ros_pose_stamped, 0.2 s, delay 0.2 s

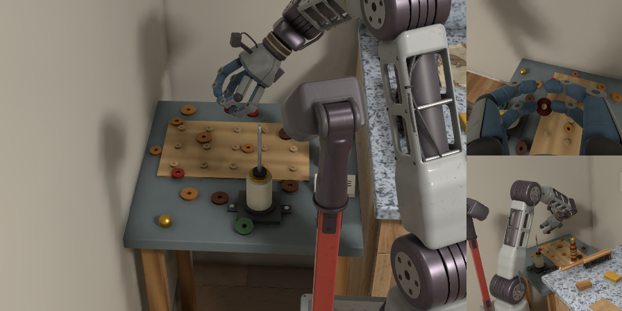R 720 391 186, -29 67 -68, 94 34 -7, 9, tips 18 -17 129, 18 8 128, -18 17 131, -18 -19 131. Camera -563 249 1118, 77 7 -64, 8 -100 -2
pose: {position: {x: 0.7195, y: 0.3913, z: 0.1858}, orientation: {x: -0.538, y: -0.742, z: -0.204, w: 0.343}}
gripper: {position: 0.0088}
thumb: {thumb_x: 0.0185, thumb_y: -0.0167, thumb_z: 0.1287}
index: {index_x: 0.0184, index_y: 0.0081, index_z: 0.1276}
middle: {middle_x: -0.0184, middle_y: 0.0175, middle_z: 0.1308}
ring: {ring_x: -0.0184, ring_y: -0.0190, ring_z: 0.1307}

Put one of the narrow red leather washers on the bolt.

pose: {position: {x: 0.6362, y: 0.3607, z: 0.2323}, orientation: {x: -0.533, y: -0.751, z: -0.216, w: 0.324}}
gripper: {position: 0.0085}
thumb: {thumb_x: 0.0185, thumb_y: -0.0165, thumb_z: 0.1287}
index: {index_x: 0.0184, index_y: 0.0079, index_z: 0.1275}
middle: {middle_x: -0.0184, middle_y: 0.0089, middle_z: 0.1270}
ring: {ring_x: -0.0184, ring_y: -0.0104, ring_z: 0.1270}
